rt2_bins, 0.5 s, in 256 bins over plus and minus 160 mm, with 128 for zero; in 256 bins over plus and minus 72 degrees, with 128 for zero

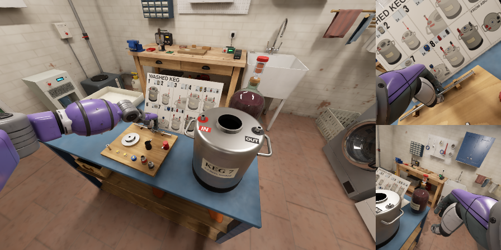R 436 -314 392, 17 32 -93, 97 10 22, 27, tips 15 26 124, 24 67 126, 6 68 125, -10 40 67. L 584 358 35, 0 0 -100, -100 5 0, 4, tips 15 -37 124, 24 -56 126, 6 -56 126, -10 -40 64. Base. Head 18 43. Camera 177 26 523, 70 23 -68, 32 -95 0

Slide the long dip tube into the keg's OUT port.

0 128 128 128 128 128 128 185 128 128 128 128 128 128 128 128 128 128 128 128 128 128 148 128 128 128 255 128 128 128 128 128 128 128 127 128 128 128 125 128 128 128 128 128
